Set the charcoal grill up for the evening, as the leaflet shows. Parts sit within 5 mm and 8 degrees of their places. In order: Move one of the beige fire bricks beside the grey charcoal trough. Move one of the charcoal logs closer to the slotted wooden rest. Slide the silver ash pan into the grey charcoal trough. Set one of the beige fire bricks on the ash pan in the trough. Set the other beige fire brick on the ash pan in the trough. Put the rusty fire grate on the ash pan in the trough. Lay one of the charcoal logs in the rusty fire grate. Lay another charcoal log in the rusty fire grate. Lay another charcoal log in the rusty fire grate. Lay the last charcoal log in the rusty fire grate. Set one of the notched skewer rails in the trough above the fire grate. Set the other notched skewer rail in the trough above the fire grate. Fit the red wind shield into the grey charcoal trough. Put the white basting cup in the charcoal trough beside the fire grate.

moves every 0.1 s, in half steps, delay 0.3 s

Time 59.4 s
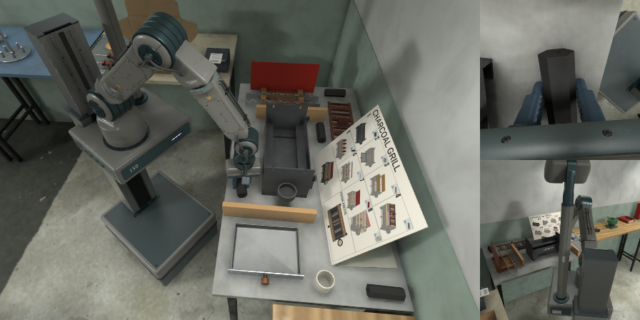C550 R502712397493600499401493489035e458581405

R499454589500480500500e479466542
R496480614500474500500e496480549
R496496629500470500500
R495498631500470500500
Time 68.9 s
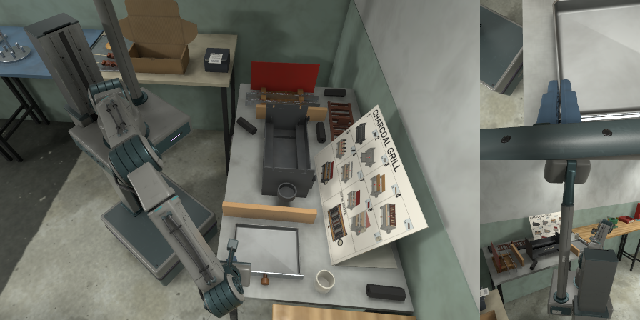C550 R495710331506579562599500490003e442626357

R500478500
R500452498e500468510
R502418500
R500394502502502498500
R504376511501508496500
R506372523502518498500
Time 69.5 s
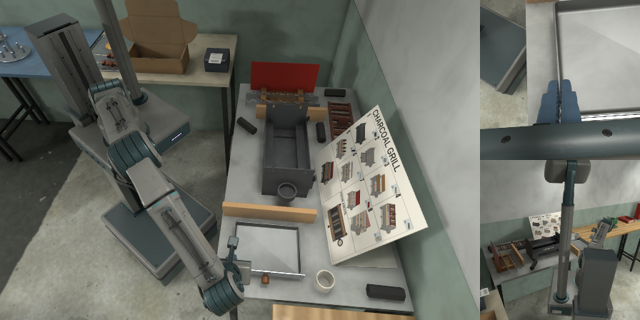C550 R495704331506579561599501490003e442623358

R512382547502532498500
R520402566502546498500
R522430579500554498500
R521456584500558500500
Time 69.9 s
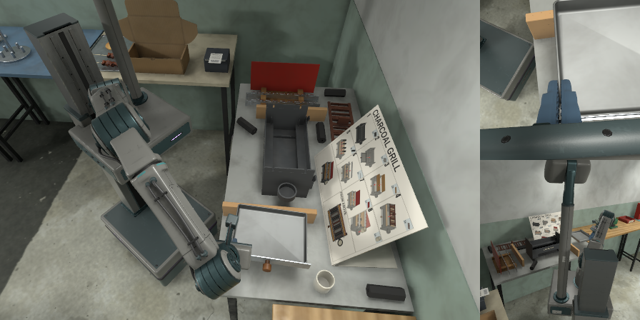C550 R496680334511579561598500481003e439607362

R521474584502558500500e467406581
R518478582502558498500
R520478582500556498500
R518478582500556498500
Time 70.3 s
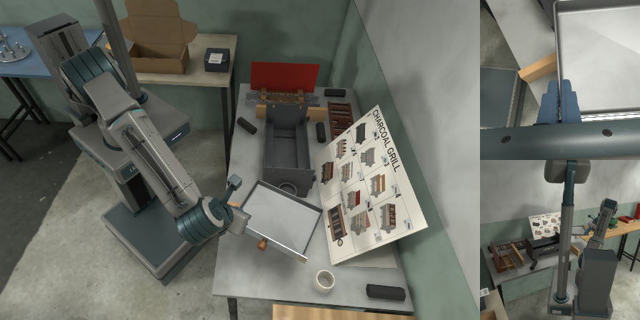C550 R500668350534579551583500445003e430583376

R518478582500556498500
R518480580500558500500
R516478578498558500500
R516480578498556500500
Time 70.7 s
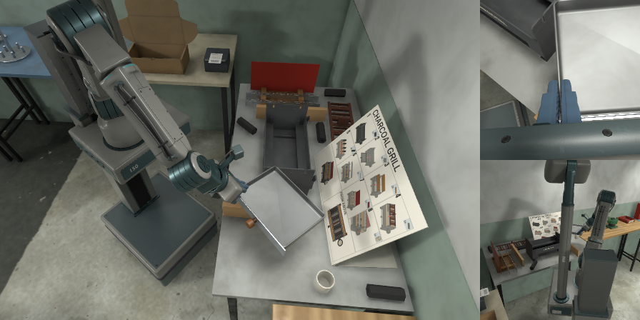C550 R505664366552578534554501416003e424567393

R513478577498556498500
R513480575498554498500
R510484559498542498500
R508488543498530500500
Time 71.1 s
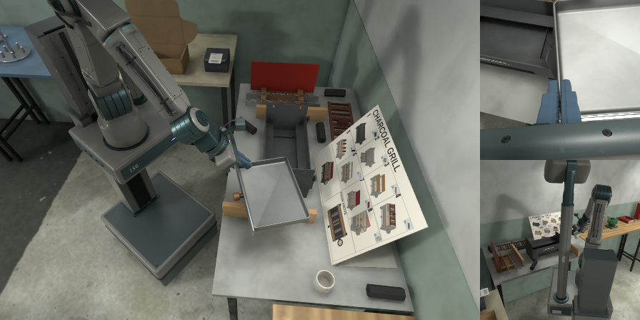C550 R508660383561579509514501401003e418558413

R507490529500524500500
R505490530498522500500
R505490530496520499500
R504492526496518499500
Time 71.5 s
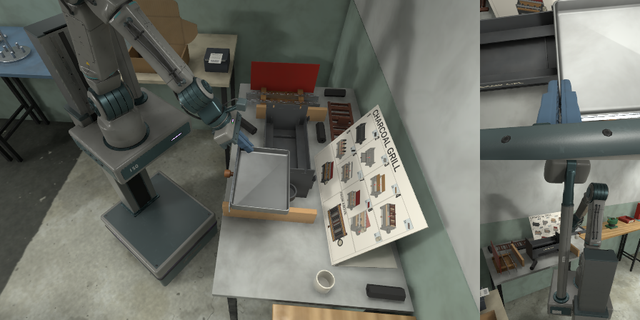C550 R510658394561579492485501401003e414554426

R503496518498514498500
R503500516498510498500
R502504514498510498500
R502504514498510500500
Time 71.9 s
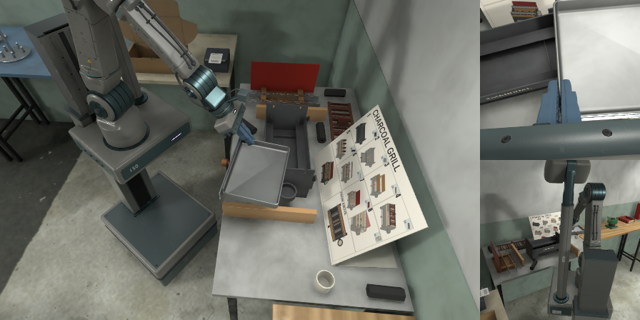C550 R511656399559579483471500404003e414553432

R502504514498512500500e510502523
R502502512498512500500e510502523
R502502510498512498500e511502527
R504506511498510498500e514504534
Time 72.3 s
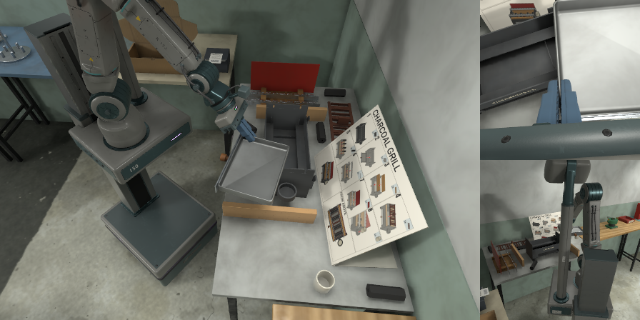C550 R511657403558579479465500406003e415553437

R503518508e527508536
R503524504498504500500e530510531
R502516500
hold
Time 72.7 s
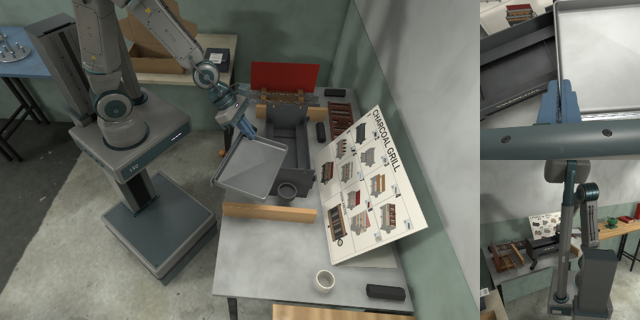C550 R512659406556578474458501409003e417553442

hold
hold
R502500498
hold
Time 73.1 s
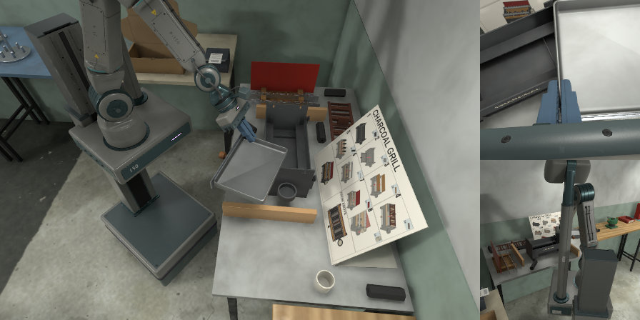C550 R512662406556578473456501410003e420554445

B494500508
B480500524
R498496500 B464499544
R497494505 B452497560
B447497567
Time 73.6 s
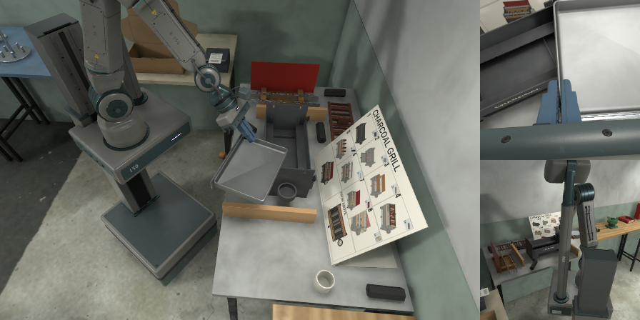C550 R512662407556579474457501410003e420554446

B448497563
B456498551
B470499536
R503500495 B486499516
